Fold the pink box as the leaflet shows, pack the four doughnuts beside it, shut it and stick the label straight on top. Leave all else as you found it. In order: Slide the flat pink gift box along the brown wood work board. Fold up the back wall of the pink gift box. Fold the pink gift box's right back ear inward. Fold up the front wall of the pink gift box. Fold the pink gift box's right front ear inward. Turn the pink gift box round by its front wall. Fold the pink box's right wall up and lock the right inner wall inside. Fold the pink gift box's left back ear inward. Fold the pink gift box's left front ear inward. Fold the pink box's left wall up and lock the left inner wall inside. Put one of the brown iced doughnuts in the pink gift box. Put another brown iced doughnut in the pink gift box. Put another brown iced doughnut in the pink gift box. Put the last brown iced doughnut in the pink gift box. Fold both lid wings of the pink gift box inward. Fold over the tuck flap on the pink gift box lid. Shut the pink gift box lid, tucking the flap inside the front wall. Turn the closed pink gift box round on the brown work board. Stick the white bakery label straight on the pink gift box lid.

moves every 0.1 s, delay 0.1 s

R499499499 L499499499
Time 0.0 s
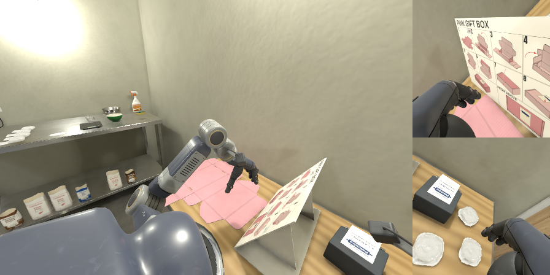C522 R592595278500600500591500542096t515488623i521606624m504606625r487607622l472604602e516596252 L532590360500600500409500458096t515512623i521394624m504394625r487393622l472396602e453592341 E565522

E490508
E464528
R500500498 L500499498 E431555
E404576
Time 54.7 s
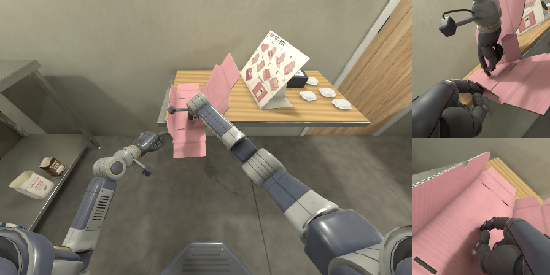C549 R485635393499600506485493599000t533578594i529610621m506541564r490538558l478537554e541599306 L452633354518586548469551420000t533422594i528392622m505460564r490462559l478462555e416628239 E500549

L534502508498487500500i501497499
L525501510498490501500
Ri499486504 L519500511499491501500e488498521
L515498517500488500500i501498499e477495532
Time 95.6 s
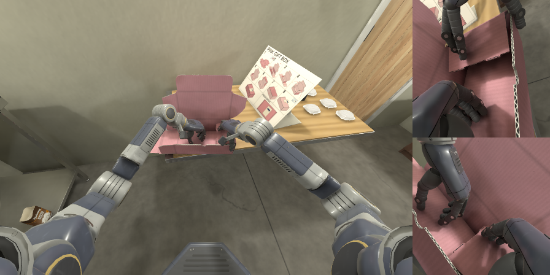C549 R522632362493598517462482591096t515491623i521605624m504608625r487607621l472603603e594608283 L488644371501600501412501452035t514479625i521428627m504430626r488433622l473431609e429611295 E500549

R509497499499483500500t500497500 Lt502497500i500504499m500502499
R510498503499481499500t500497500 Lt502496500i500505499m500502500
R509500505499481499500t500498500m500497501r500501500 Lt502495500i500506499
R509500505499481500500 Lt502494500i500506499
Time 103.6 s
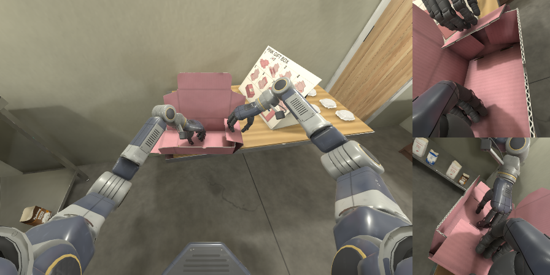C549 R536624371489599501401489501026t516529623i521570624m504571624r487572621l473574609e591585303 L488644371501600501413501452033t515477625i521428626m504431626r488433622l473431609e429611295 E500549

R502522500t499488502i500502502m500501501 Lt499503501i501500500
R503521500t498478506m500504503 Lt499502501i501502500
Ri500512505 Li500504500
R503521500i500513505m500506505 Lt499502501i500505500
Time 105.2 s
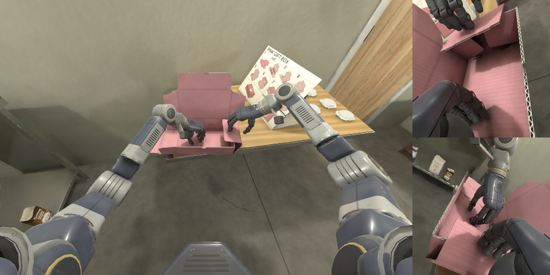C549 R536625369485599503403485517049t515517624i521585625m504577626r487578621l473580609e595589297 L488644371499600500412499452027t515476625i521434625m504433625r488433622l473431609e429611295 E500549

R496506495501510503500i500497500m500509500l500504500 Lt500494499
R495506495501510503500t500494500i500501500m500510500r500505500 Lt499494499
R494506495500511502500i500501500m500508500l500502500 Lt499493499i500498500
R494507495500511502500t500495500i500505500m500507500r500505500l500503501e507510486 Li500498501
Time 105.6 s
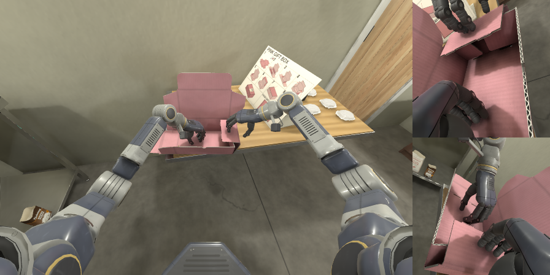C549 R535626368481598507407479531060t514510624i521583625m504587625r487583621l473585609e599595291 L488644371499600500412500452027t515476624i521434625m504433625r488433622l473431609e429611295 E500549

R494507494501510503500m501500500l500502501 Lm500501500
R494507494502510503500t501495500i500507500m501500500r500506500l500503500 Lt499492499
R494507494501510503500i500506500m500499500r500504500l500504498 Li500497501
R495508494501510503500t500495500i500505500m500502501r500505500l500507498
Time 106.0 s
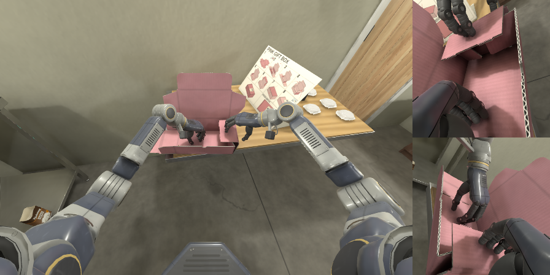C549 R533627366477597513415474545070t515505624i521590625m504591625r487589621l473588610e601600284 L488644371500600500412500452027t515475625i521434625m504433625r488433622l473431609e429611295 E500549

R494509494501510502500t500496500i500502500m500502501 Lt499491499
R494509494501510502500t500495500i500503500m501504501r500505500l499507497
R494509494501510502500t500496500m501503501
R494509494501510502500t500495500i500505500m501505501r500505500l500504498 Lt499491498
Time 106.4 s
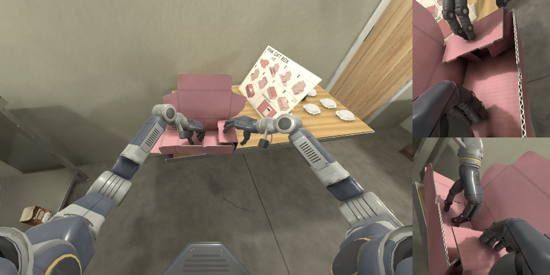C549 R531629364475595519424468557081t515500624i521594625m504596625r487595622l472596607e602606277 L488644371500600500412500452026t515474625i521433626m504434625r488433622l473431609e429611295 E500549

R494509494501510502500l500502499e498510485
R494508494501510502500t500495500i500505500m501504500r500505500l500503499e497510485
R495507494501510502500l500503499e494513485
R495507493501510502500t500495499i500505499m500504500r500505500l500504498e491516485 Lt500498500i500495501m500499500
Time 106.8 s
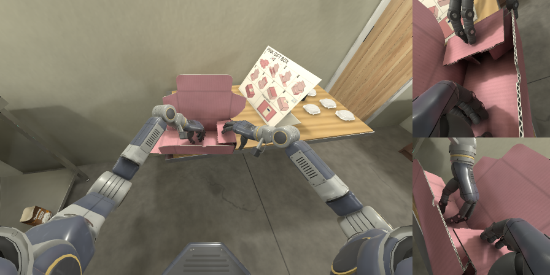C549 R529631361475593526435463567094t515494624i521601625m504603625r487600622l472600605e600611270 L488645371500600501412501452018t514468623i521435625m504434625r488433622l473431609e429611295 E500549

R494507493501510502500e489517485 Lt500499500
R493507494502510501500t500496499i500505499m500503501r501504500l500503498e485518484 Lt501500500i500494501
R493507494502510501500r501504500e481518483 Lt501502500
R492506494501511501500e476520484 Lt501503501i500494501
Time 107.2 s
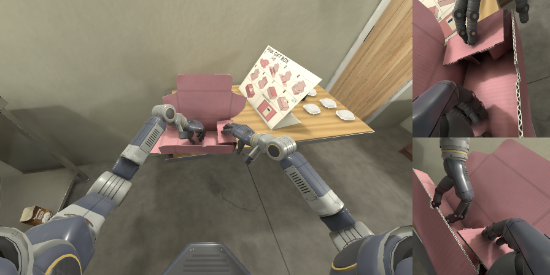C549 R527633359476591534447459574096t515489623i521606624m504610625r487607621l473602603e596618262 L488644371500600501412501452018t514468623i521435625m504434625r488433622l473431609e429611295 E500549

R490505495500514501500i500499500m500497501e469523486 Lt501504501
R490503499498515499500 Lt501505502i500493502m500499501
R491502509494511497500i500499501m501494501r500498501 Lt501506502
R492500519490506495500r500497501 Lt502507502i500493502m500499501
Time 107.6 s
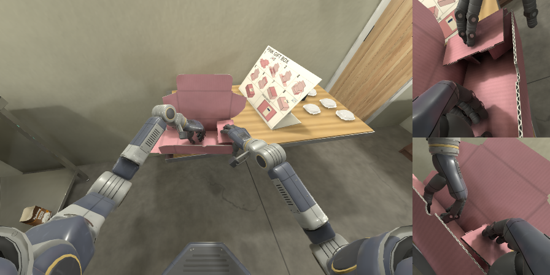C549 R524633359483591538463458583096t515488623i521606624m504610625r488609621l473602604e584627257 L488644371500600501412501452019t514468623i521435625m504434625r488433622l473431609e429611295 E500549

R495500523488503495500m500494501 Lt502508502
R498500520489502496500m499494501 Lt502510502i500492502
R499502511492501497500m498494501 Lt502511502
R500504504m497494501r500499500 Lt502512502m500498501
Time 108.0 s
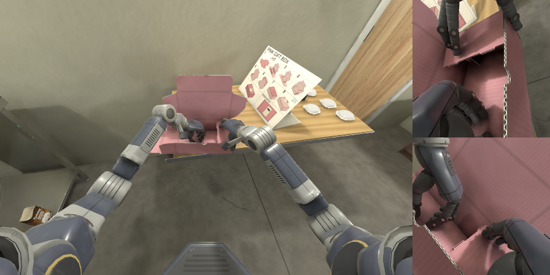C549 R523631366490596527464471589096t515486623i521606624m506608624r488607622l473602604e585620274 L488644371501600501412501452019t515468624i521435625m504434625r488433622l473431609e429611295 E500549

Rm497494502 Lt502511502i500491502
Lt502511502
Rt499503501m498493502 Li500492501
Rt499504501
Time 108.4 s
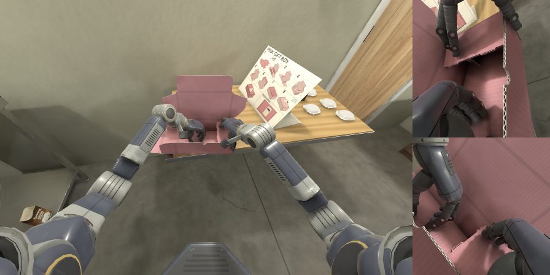C549 R523631366490596526464472589096t516485622i521606624m504608625r488607622l473602604e586619276 L488644371501600501412501452027t515474625i521432626m504432626r488433622l473431609e429611295 E500549

Rm498492502r499499500 Lm500501499
Rt499505501 Li500497500
Rm498492502 Lt501503500i500499500
Rm498491502 Li500501500
Rt499505502r500501500 Lt501501500i500502500
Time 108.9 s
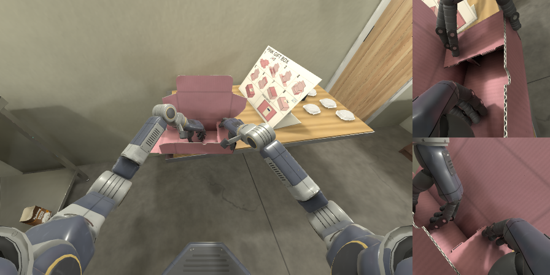C549 R523631366490596526464472589096t516487622i521606624m504608625r487606622l473602604e586619276 L488644371500600501412500452032t516478625i521428626m504433625r488433622l473431609e429611295 E500549

R501505501 Lt501500500i500503500
Rm499491502 Lt501499500
Rt498506502m499490502 Lt500498500i500505499
Rt498507502 L497500497500496498500t500505500i500497499m500492500r500493500l500492500
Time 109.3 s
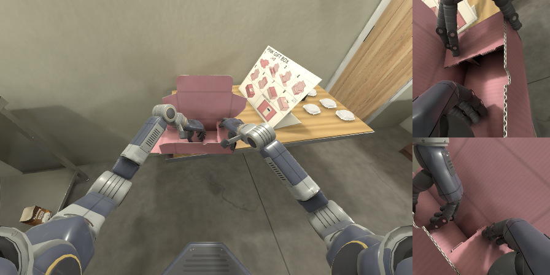C549 R523631366490596526464472589096t516486622i521606624m504608625r487607622l473602603e586619276 L488644371501600501412501452032t516478625i521428626m504433625r488433622l473431609e429611295 E500549

L496482495500490494500t500506500i500496499
Rt498508502m499489502 L496463495502485490500t501508500i500495500
L496453495502484489500t500501500i500499500e491504491
Rm499489502 L497453496502484489500t500498500e492501494
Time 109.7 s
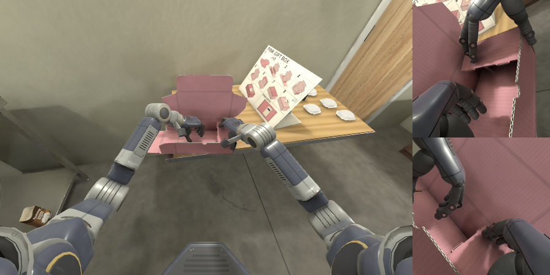C549 R523631366490596526464472589096t515486622i521606624m504608625r487607622l473602603e586619275 L487634369510599503422510439044t516484625i521425625m504426625r488426622l473423609e428614291 E500549

Rt498508502 L498454497502484490500t499497500
Rm499488502l499502499 L499455499501484490500
Rt499509502 L501455503501484489500
L504456507502485489500
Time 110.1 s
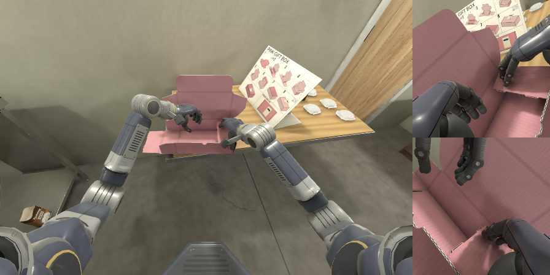C549 R523631366490596526464472589096t515487623i521606624m504608625r487607622l472603603e586619275 L487614369525596510442523422041t515481625i521425625m504425625r488426622l473423609e425614290 E500549

Rt499510502m499487502 L505456510502485490500
L507457513502484490500
Rt498509502 L508458516502484489500
Rt498508502m499486502 L510459518502485489500
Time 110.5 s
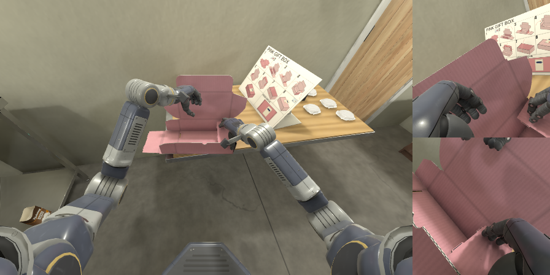C549 R523631366490596526464472589096t515487622i521606624m504608625r487607622l472604602e586619275 L490594374536591520466533412040t515481625i521425625m504425625r488426622l473423609e428611295 E500549

Rt498506501 L511460520502485490500
Rt498505501 L515463523502484490500e515480519
L519467527502484489500e518479519
Rm499485502 L524476531502484489500
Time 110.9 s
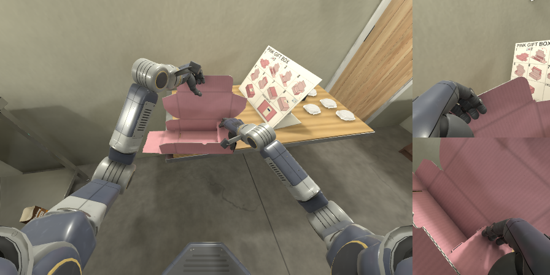C549 R523631366490596526464472589096t515487622i521606624m504608625r487607622l472604602e586619275 L495577384544584532493538408040t515481625i521426625m504425625r488426622l473423609e434603303 E500549

L529488534502484489500
L526505526502488492500
Rm499484502 L513524509501494496500
Rt497506501 L502527488502498499500
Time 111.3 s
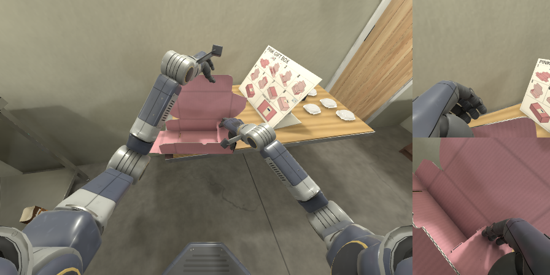C549 R523631366490596526464472589096t516487622i521606624m504608625r487607622l472604602e585619275 L506574396548577542516540410040t515481625i521426625m504425625r488426622l473423609e444597308 E500549

L498514468504499500500
L499501467
L500499483501500500500l499501500
Rm499486501
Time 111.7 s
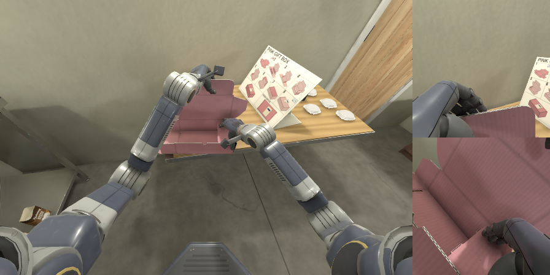C549 R523631366490596526464472589096t515488623i521606624m504604626r487607622l472604602e586619275 L506579386548575546517543412040t515481625i521426625m504425625r488426622l473423609e444607301 E500549

hold
Rm499489501 L500501500
hold
Rm499490501
hold
Rm500491501
Ll501500500
Rm500492501 L501500500
hold
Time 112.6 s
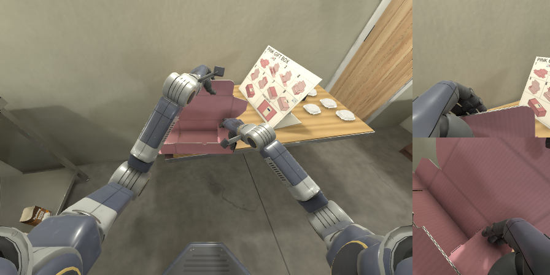C549 R523631366490596526464472589096t515488623i521606624m504604625r487607622l472604602e586619275 L506579386548575546517543411040t515481625i521426625m504425625r488426622l472423609e444607301 E500549

Rm500493501 L500500500
Ll499500500
Rm499494501
hold
hold
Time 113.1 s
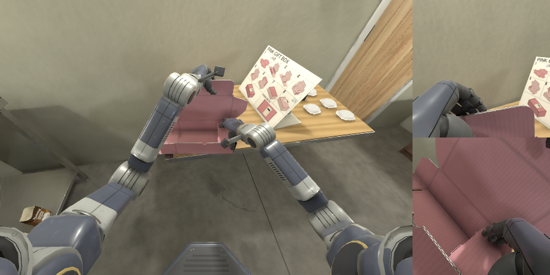C549 R523631366490596525464473589096t515488623i521606624m504604625r487607622l472604602e586619275 L506579386548575546517543411040t515481625i521426625m504425625r488426622l472423609e444607301 E500549

Rm500495501
hold
Rm500495502
Rm500496502
hold
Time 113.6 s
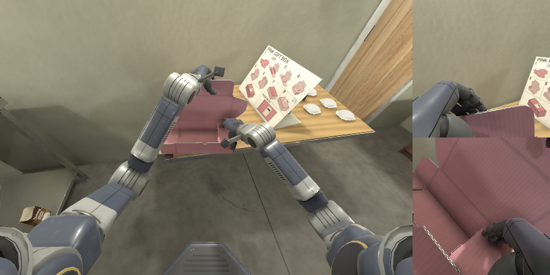C549 R523631366490596525464473589096t515489623i521606624m504605625r487607622l472604602e586619275 L506580386548575546517543411040t515481625i521426625m504425625r488426622l472423609e444607301 E500549

hold
Rt499503500m499496501
hold
Rm499496500
hold
Rt500502500
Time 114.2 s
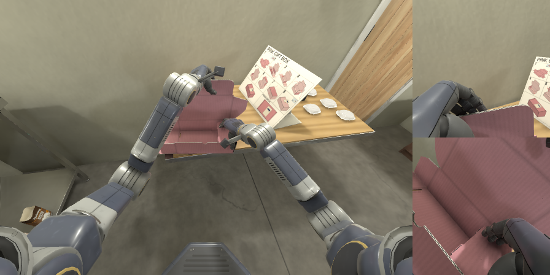C549 R523631366490596525464473589096t514490623i521606624m504606626r487607622l472604602e586619275 L506580386548575546517543411040t515481625i521426625m504425625r488426622l472423609e444607301 E500549

Rt500503500
Rt500503501m500496501
Rt500503501
hold
Rt501504501m500497501
hold
Rt501503501
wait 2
Rt500503500
R499503500498500500500m499498501
R498504501495501498500
R499506502491502497500t500503501
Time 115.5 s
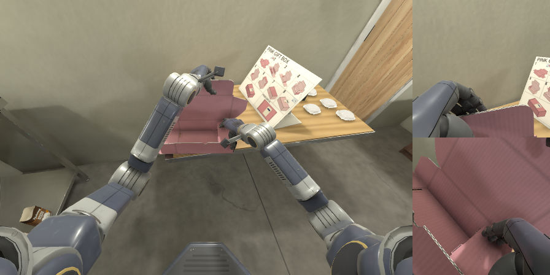C549 R523631366490596524464474590096t515490622i521606624m504606625r487607622l472604602e586619275 L506580386548575546517543411040t515481625i521426625m504425625r488426622l472423609e444607301 E500549

R500508503489504496500
R502509503490506496500t500503501
R503511502492505498500
Rm498493501r499498501
